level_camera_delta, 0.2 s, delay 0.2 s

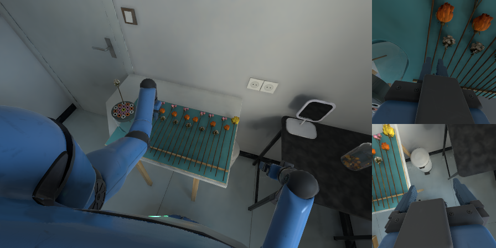R 364 654 242, 20 85 49, 93 0 -38, 94. L -188 758 599, -3 100 -7, 96 1 -30, 18. Base. Head 22 54. Camera 833, 0 81 59, 100 0 0

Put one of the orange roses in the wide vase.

R500500500 L501522498496502501500 B500500500
